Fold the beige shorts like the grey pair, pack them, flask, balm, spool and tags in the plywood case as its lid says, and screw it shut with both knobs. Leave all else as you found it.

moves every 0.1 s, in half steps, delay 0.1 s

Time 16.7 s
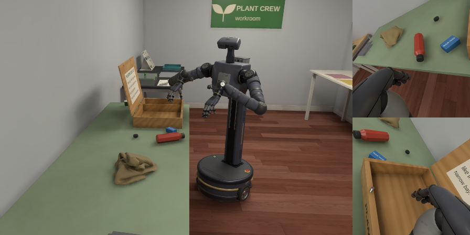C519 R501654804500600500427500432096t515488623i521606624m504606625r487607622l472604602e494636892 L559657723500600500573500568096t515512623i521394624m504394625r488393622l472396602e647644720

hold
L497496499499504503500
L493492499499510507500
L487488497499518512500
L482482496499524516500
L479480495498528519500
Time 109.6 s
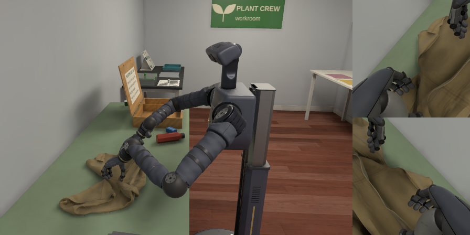C519 R437678599497600499402497480050t515514624i521580626m504580625r487580622l472582610e497625678 L427677547497600501591504459050t515486624i521421625m504421625r487420621l473418609e497639471

R509442504502500495500 L509446487497500495500
R514446506502498495500t500497500i500502500m500502500r500502500l500502500 L517450480497500495500t500502500i500498500m500498500r500498500l500498500
R525456505 L529458474498502496500l500499500
R534466505499496498500m500502500r500501500l500501500 L540466469t500502500i500498500m500499500r500499500l500499500
R541474506500494500500r500501500l500501500 L550476461500502500500t500501500m500499500r500499500l500499500
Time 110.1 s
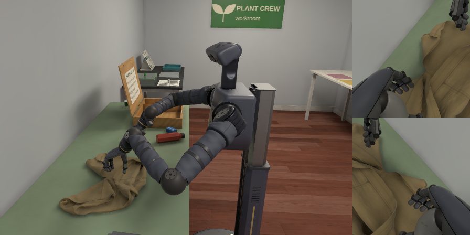C519 R442665600500600500402500478056t515511624i521582626m504582625r487582622l472585609e498619681 L434665541500600500591500458055t515488624i521418625m504418625r487418621l472415609e498634465

R546478506500494500500t500499500i500501500r500502500l500501500 L554478460500504500500t500502500m500498500r500498500l500499500e539476449
R547480505500494500500 L556480460t500501500l500499500e541472448
R547482505500494500500t500498500i500502500m500501500l500501500 L554480461500504500500t500502500i500499500l500499500
R546482506502494499500r500501500 L553482462t500501500
R541482506501494497500 L549482464501502497500i500499500m500499500r500499500l500499500
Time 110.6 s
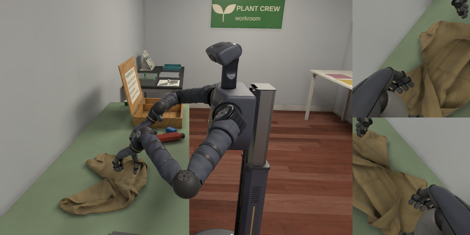C519 R455660602499600500404499473059t515510624i521584626m504584625r487584622l472586609e502616687 L448659531499600500589501455059t515490624i521417625m504416625r487416621l472414609e510627451

R536486504499494498500 L542486468501502497500i500499500
R529488503 L534488474
R517494503 L520494486
Re500490504 L506498495
hold
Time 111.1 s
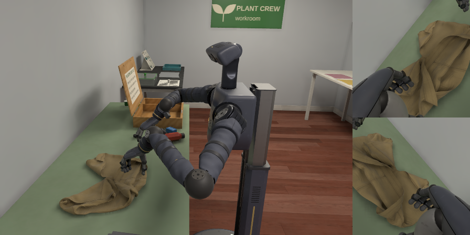C519 R461657603500600500405500470060t515509624i521584626m504584625r487585622l472586609e505615689 L455657525500600500589500455060t515490624i521416625m504416625r487415621l472413609e517623445

hold
R496506497500504500500t500498500i500502500m500502500r500502500l501502500 L503510501502498508500
R493514495500508500500t500496500i500504500m500504500r500504500l500504499 L509522500505498515500
R487524491500512500500t500495500i500505500m500505500r500505500l500504499 L514536497510496524500
R483530488500516500500 L516546496514492531500
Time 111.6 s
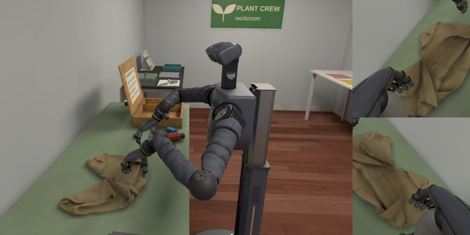C519 R459660602500600499403500475066t515506624i521588626m503587625r487588622l473588609e503616687 L456661525490599504589511457060t515490624i521416625m504416625r487415621l472413609e523623442

R481534489500518500500t500495500i500505500m501505500r500505500l500506498 L519550497516492532500
R481536489501518502500 L520550499516494532500
R482540491501518502500t500495500i500505500m500505500r500505500l500506498 L514552502515494535500
R484546490501518502500 L508556503514496536500
R485556492500516504500 L500558504513498534500
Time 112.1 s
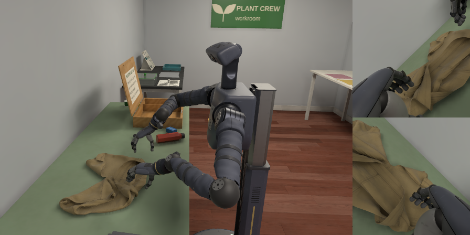C519 R454671599500600500400500492079t515500624i521594626m504594625r487594622l473595607e499624680 L459675526460590517583544466060t515490624i521416625m504416625r487415621l472413609e540630440

R487564493499514507500m500501500 L491558505512500532500
R496568496500510504500e506532486 L476548510508500525500e531566536
R499566498500504504500e509526491 L462532514505500515500e502554535
R500556500 L461516515502500508500e489540528
R498540501 L470510511500500504500e488526520
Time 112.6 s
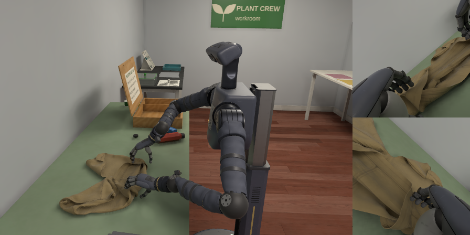C519 R453688598495600500400495499081t515499624i521595626m504594625r487595622l473595607e501632677 L452685529444579523573561470060t515490624i521416625m504416625r487415621l472413609e546645449

R500520500 L485504505
hold
Lt500501500
hold
Rt500502500i500499500m500498500r500498500l500498501 Lt500499500i500502500m500501500r500502500l500502500
Rt500510500i500491500m500490500r500490500l500490502 Lt500490500i500510500m500510500r500510500l500510500
Rt500512500i500489500m500488500r500488500l500488502 Lt500488500i500512500m500512500r500512500l500512500
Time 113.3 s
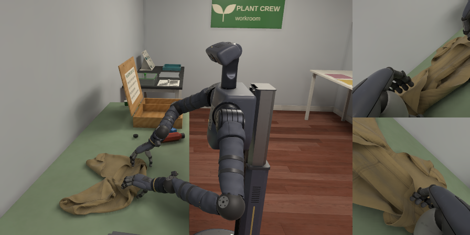C519 R453690598495600500400495499079t515500624i521594626m504594625r487594622l473594608e501633676 L450686529443579523573561470058t515490624i521417625m504416625r487416621l472414609e545646450

Rt500512500i500489500m500488500r500488500l500489501 Lt500489500i500512500m500512500r500512500l500512500
Rt500511500i500489500m500488500r500488500l500496500 Lt500495499i500503499m500501500r500505500l500505500
Rt501500500i499500500m500499500r500495500l500498500 L500500500t501486497i499508498m500503499r500505500l500505500
Rt501508499i499496499m500498499r500496500l500497500 Lt502477493i499512497m500506498r500504500l500504500
Rt501519497i499490499m500495499r500496500l500495500 Lt502477494i499513498
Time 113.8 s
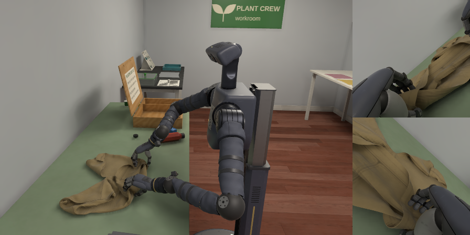C519 R453690598495600500400495499052t515513624i521581626m504579625r487578622l473581609e501633676 L450686529443579523573561470029t515473623i521431624m504427625r487430621l472428609e545647450

Rt502527495i500485498m500491499 Lt502484495i500510498m500507499r500504500l501504500
Rt501523495i500486498m500491499r500495500l500495500 Lt501491498i500507499m500506500r500505500l501505500
Rt501516496i500488498m500491499r500493500l500493500 Lt501493498i500508498m500505500r500506500l500505500
Rt500510497i500491498m500492499r500492500l500492500 Lt501492498i500508498m500505500r500505500l500504500
Rt500507498i500492499m500492499r500491500l500492500 Lt501491497i500510497m500505499r500505500l500504500
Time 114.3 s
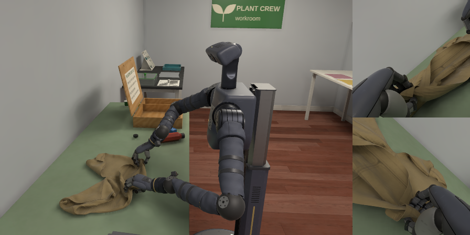C519 R453690598495600500400495499008t517542619i521563623m504568624r487571622l472572609e501633676 L450686529443579523573561470004t516457619i521440624m504437624r487437621l472435609e545647450

Rt501506498i500493499m500493499r500492500l500493500
Rt501506498 Lt501489496i499511497m501505499r500503500l500504500
Rt501507498i500493499m500495500r500495500l500495500 Lr500502500
Rt501509497i500493498 Li499511497r500502500
Ri500492498m500495500r500497500l500496500 Lt502488495i500513496m500505498r500502500l500502500
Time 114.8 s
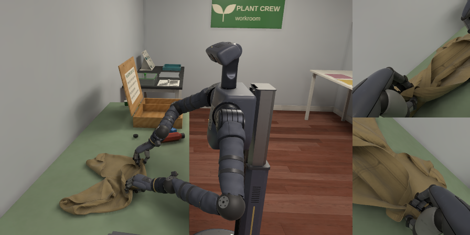C519 R453690598495600500400495499000t517544620i521559624m504560623r487561622l472563609e501633676 L450686529443579523573561470002t516457620i521440625m505440624r487442622l472440609e545647450

Rt501511496i499491497m500495499r500497500l500497500 Lt502487495r500502500
Ri499490497r500497500l500497500 Lr500502500l500502500
Rt501512495m501494498r500497500l500497500 Lm500505499r500502500
Ri500489496 Lt501486494i498513495
Rt501513495r500498500 Lm500506498l500501500
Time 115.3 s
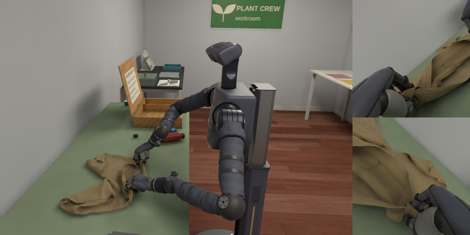C519 R453690598495600500400495499000t517544620i521559624m504558625r487556622l472558609e501633676 L450686529443579523573561470001t516457621i521440625m504441625r487444622l472443609e545647450

R498498501 L497496499i499514495r500501500
R496486502501500502500i499488496m500494498l500499500 L495486498498498496500
R494470501500498504500r500499500 L489472496497496490500
R488450499500496504500t501514494m500493497r500499500 L482456496495496485500t501485494r500501500l500501500
R485436501500496504500i499487496m500493497r500498500l501499500 L477444494494496483500m500506498
R480434505498494505500 L475440490494496483500i498514495
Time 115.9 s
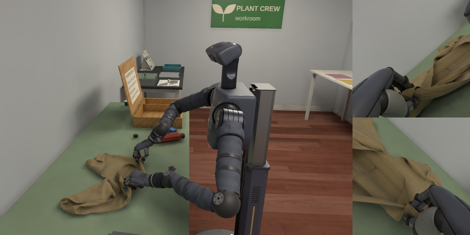C519 R451682598493600500400493497000t517544621i521559625m504558625r487555622l472557609e500629678 L447679529449584520578555470001t516457621i522440625m504441625r487445622l472444609e536639446

R476436510499492507500m500493497l500499500e496462518 L474442488495496485500i498515495r500501500
R475438513499492507500t501516493i499486495l500499500e496460518 L474442488496496488500t501484493m501507497r500502499l500501500
R473438514499492507500r500499500l500499500 L472442489497496490500
R472438516499492507500m501493498l500499500 L471444488496496488500t502483493
R472438516499492507500l500499500 L471442488496498488500i499516494
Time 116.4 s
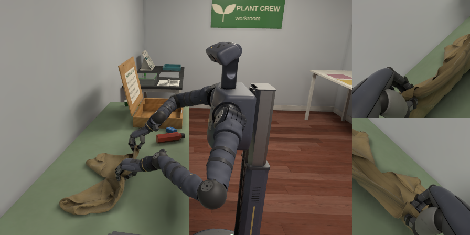C519 R444665601486599498401486490000t517544621i520559625m504557625r487553622l472555610e499620683 L440664525459590514585544471001t516457622i521441626m504442625r487447621l472445609e525629444

R472440516500494509500r500499500 L471442488497498490500
R472442516500494509500t501517493i500485495m500493497l500499500 L473446487497496490500l500501500
R478454513499494507500 L478456491496496493500
R485468510r500499500l500499500e504478512 L483470493497498495500
R492484506499498503500t500517492i499484494m500493497r500498500l500499500 L492484493i500517494r500501500
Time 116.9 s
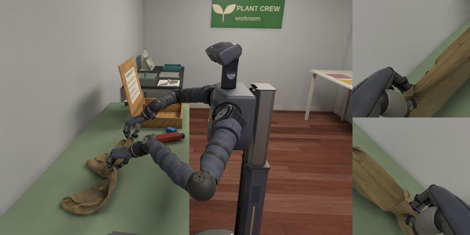C519 R437651604480598497403480484000t518545622i521559626m504555625r487552622l472554610e500614686 L433651523467594511589535472001t517457622i520440626m504442625r487447621l472446609e518624445

Rt500518492l500498500 Lm500506498
R500500504 Lm500506498
hold
Ri498483494m501494498 Lt499483493r500501500
Rr500499500 L499502498t499483492l500501500
Li499518493
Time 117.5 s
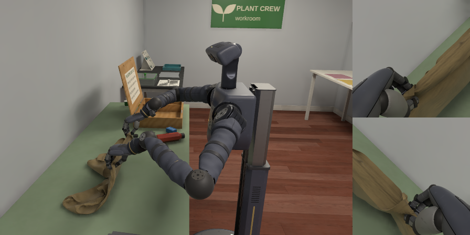C519 R436649605479598496404479483000t518545622i521559626m504553625r487550622l472552610e501613686 L433649523468594510590534472000t519456622i521440626m504444625r487448621l472446609e517623445

Rt500519491i499482493l500499500 Lt499483492m500506497
hold
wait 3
R488486504 L487484497500498500500
R475470504 L475468499499498498500
R464456505 L462456501498498496500
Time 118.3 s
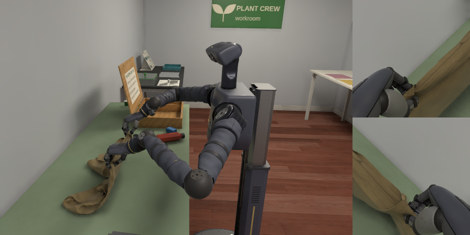C519 R434646605479598496404479483000t519545622i522559626m504552625r487549622l472551610e499611685 L430646523468594510590533472000t519456622i520440626m504445624r487449621l472447609e515623446

R460450505501502502500 L456450502498496496500
R455444505499502503500 L453442501
R453442504499500503500 L453438501499496498500e452476524
R453438504499500503500 L451438500498496496500
R451438505e480466483 L449438501498496496500
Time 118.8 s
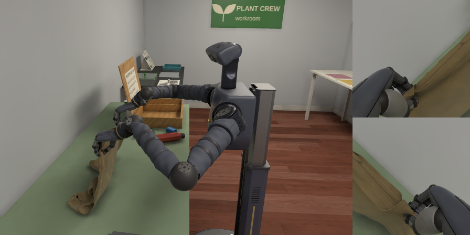C519 R422631605477597496404477484000t519545622i522559626m504552625r487549622l472551610e495605682 L418631524471595508592530474000t519456622i520440626m504445624r487449621l472447609e502618453

R451438505499502503500 L449438501
R451438505 L449438501499496498500
R453438504500500504500 L451438500498496496500
R453438504 L452438502
R454438503500500504500 L452436502500498500500
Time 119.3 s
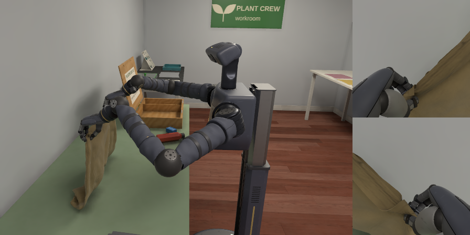C519 R409615606475597495405475484000t519545622i522559626m504552625r487549622l472551610e489598676 L406615525474596507593526475000t518456622i520440626m504445624r487448621l472447609e490611462

R455436505500502504500 L453436501501498502500
R457434504499502507500 L457434499501498506500
R459434503499500507500e485466474 L459434498502498508500
R459434503499500507500e486466473 L459434498502498508500
R459434503499500507500e489466474 L460434500502498508500
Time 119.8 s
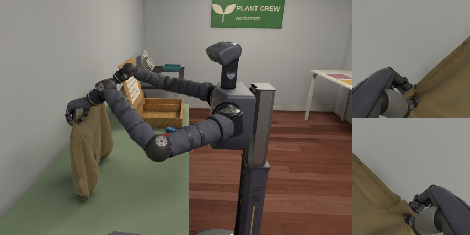C519 R397598607470595495406470484000t519545622i522559626m504553625r487549622l472551610e485589669 L394597525471595508592530476000t518456622i520440626m504445624r487448621l472447609e482601471

R459434503499502507500 L458436501502500508500
R458432506499502507500 L457434499502500508500
R460434505499500507500 L459434498499498507500
R459434503499500507500 L461434497500498509500
R459434503498502510500 L462434499503500510500
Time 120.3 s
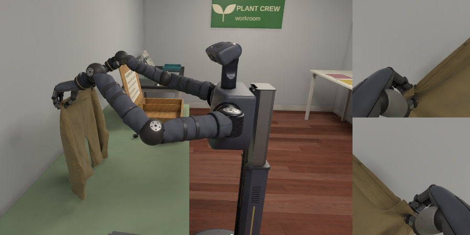C519 R386580607465593494408464484000t519545622i522559626m504553625r487549622l472551610e481580659 L382580526465593509590536477000t518456622i520440626m504445624r487448621l472447609e477590481

R462434504497502513500 L462434499504500512500
R463436503497500513500 L462436499502498513500
R466440504499500512500 L466442499502498513500
R470450504499502512500 L470448499501498511500
R475458504 L474458497500498509500
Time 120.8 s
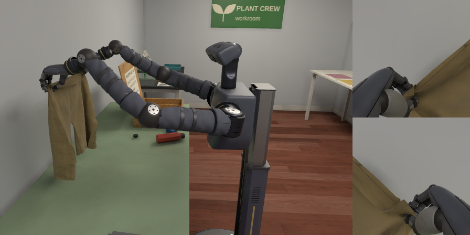C519 R376564608456589492412455485000t519545622i522559626m504553625r487549622l472551610e479573649 L373564526457589511587545478000t518456622i520440626m504445624r487448621l472447609e475579492

R486476503500502504500 L486476498
L496492497
L501498497501500502500
hold
R499500503500500500500
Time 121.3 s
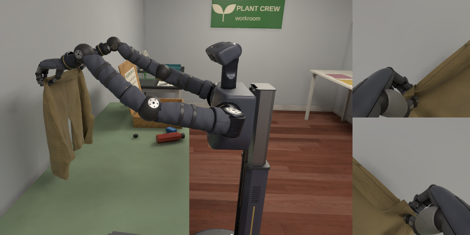C519 R374561608454588492413453486000t519545622i522559627m504553625r487549622l472551610e479571646 L371561526455588512586547478000t518456622i520440626m504445624r487448621l472447609e475576495

hold
R501500502
hold
hold
R501502502
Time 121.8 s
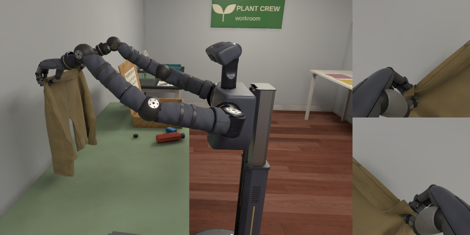C519 R374561608454588492413453485000t519545622i522559627m504553625r487549622l472551610e479571646 L371561526455588512586547478000t518456622i520440626m504445624r487448621l472447609e475576495

hold
hold
hold
hold
hold
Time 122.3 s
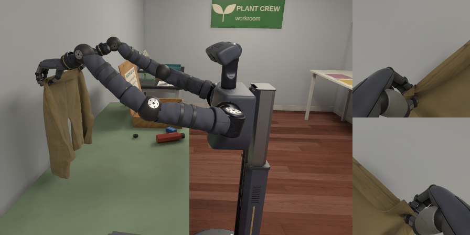C519 R374561608454588492413453485000t519545622i522559627m504553625r487549622l472551610e479571646 L371561526455588512586547478000t518456622i520440626m504445624r487448621l472447609e475576495

hold
hold
hold
hold
hold
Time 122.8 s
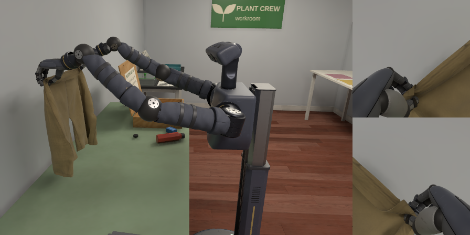C519 R374561608454588492413453485000t519545622i522559627m504553625r487549622l472551610e479571646 L371561526455588512586547478000t518456622i520440626m504445624r487448621l472447609e475576495

R501504502 L501504497
R501518502 L501518497499500498500
R504536503501500497500 L504536498498500496500
R508550503501500493500 L506548499497498495500e503528474
R513552503501502493500e500522527 L513554498499498494500
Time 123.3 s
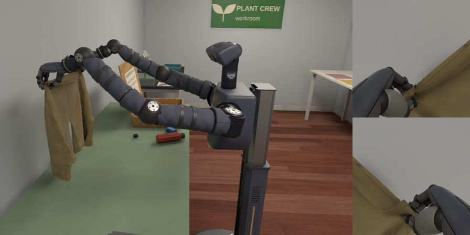C519 R375567608456589492412455485000t519545622i522559627m504553625r487549622l472551610e479575649 L371567526456589511587545478000t518456622i520440626m504445624r487448621l472447609e475580492

R523550502503502492500e506520535 L525552496498500492500
R536546500502500490500 L538546495497500490500
R549540500501500488500 L549538495497500490500
R556534501501500488500 L555534499499500489500
R561530501504500489500 L562532498499500489500
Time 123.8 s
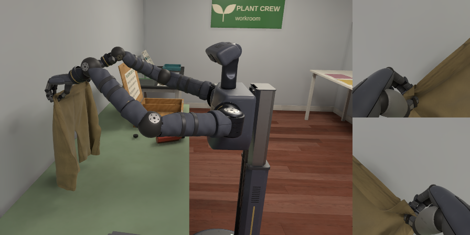C519 R385578607463593493409462485000t519545622i522559626m504552625r487549622l472551610e481580659 L381578526464593509590538477000t518456622i520440626m504445624r487448621l472447609e477589482

R563530500504500489500 L563530497496500488500
R563532500503502487500 L563532495496500488500
R561534501501502488500 L561534496497500490500
R558536500502500490500e518508536 L561538496497500490500
R558538500502500490500e516510532 L559538497497500490500
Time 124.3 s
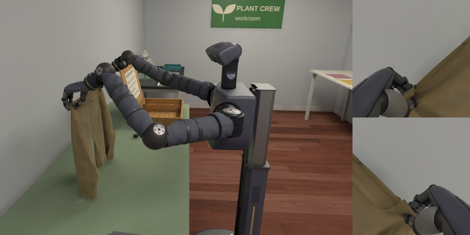C519 R401587606471596495406471484000t519545622i522559626m504552625r487549622l472551610e485583668 L398587525472596507593529476000t518456622i520440626m504445624r487448621l472447609e482595472

R558540500502500490500e514514529 L559540497499498489500
R558542500502500490500 L559540497499498489500
R556542501502500490500 L556542496497500490500
R554544500502502490500 L555544497497500490500
R551546499502502490500 L553546498498500492500
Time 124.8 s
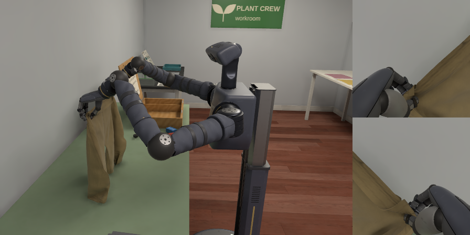C519 R416597606479598496404478484000t519545622i522559626m504552625r487549622l472551610e489588675 L413597524479598505595521476000t518456622i520440626m504445624r487448621l472447609e487601464

R551550499503500492500 L553548498498500492500
R551550499501500493500 L552552496498500492500
R550550502501500493500 L552552496499500494500
R549550500501500493500 L551552499499500494500
R549550500501500493500e516512519 L551550499498500492500
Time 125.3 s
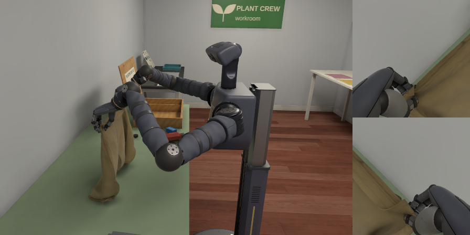C519 R429610605484599497403484483000t519545622i521559626m504552625r487549622l472551610e493593681 L426610524484599504596516475000t518456622i520440626m504445624r487448621l472447609e494607457

R547548499501500493500 L548548498498500492500e527510478
R543544501501502493500 L544546498497500495500e531506473
R538538499502502495500 L539540498497500495500
R531534500502500495500 L535534498
R518518500 L521520496
